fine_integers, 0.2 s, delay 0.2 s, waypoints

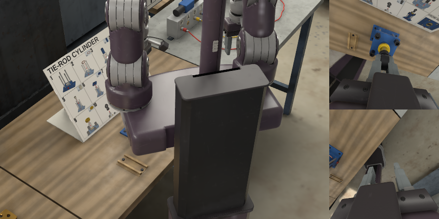R 328 -248 278, -1 1 -100, 1 -100 -1, 48. L 312 105 253, 0 0 -100, 75 -67 0, 18. Base. Camera -1011 384 1321, 71 -20 -67, -27 -96 0
32784,-24796,27754,-31354,-101,175,4789,31173,10468,25317,28672,12834,8,1796,0,0,0

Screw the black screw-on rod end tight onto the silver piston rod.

32762,-24795,27768,-31359,-101,171,4790,31210,10416,25243,31415,272,-15,10,42,-19,4
